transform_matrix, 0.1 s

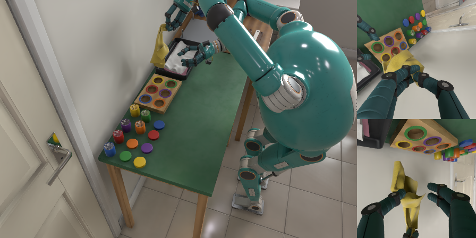R 511 -28 168, 80 56 -19, -57 82 0, 44, tips 0 -31 145, 12 30 147, -12 30 146. L 573 -9 326, 37 59 -72, 39 60 70, 0, tips 0 -1 141, 12 -1 145, -12 -4 147. Base. Camera 181 1010 1009, 21 -62 -76, -94 -33 1
right matrix: -0.157 -0.572 0.805 0.511 -0.110 0.820 0.562 -0.028 -0.981 -0.001 -0.192 0.168; gripper: 0.044; thumb: 0.000 -0.031 0.145; index: 0.012 0.030 0.147; middle: -0.012 0.030 0.146
left matrix: -0.841 0.393 0.373 0.573 0.542 0.598 0.591 -0.009 0.009 0.699 -0.715 0.326; gripper: 0.000; thumb: 0.000 -0.001 0.141; index: 0.012 -0.001 0.145; middle: -0.012 -0.004 0.147
base: 0.000 0.000 0.000

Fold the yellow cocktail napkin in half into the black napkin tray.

right matrix: -0.152 -0.543 0.826 0.514 -0.102 0.839 0.534 -0.023 -0.983 -0.003 -0.183 0.170; index: 0.012 0.031 0.147
left matrix: -0.897 0.319 0.307 0.577 0.443 0.631 0.637 -0.009 0.010 0.708 -0.707 0.326; thumb: 0.000 -0.023 0.125; index: 0.012 0.019 0.133; middle: -0.012 0.019 0.132
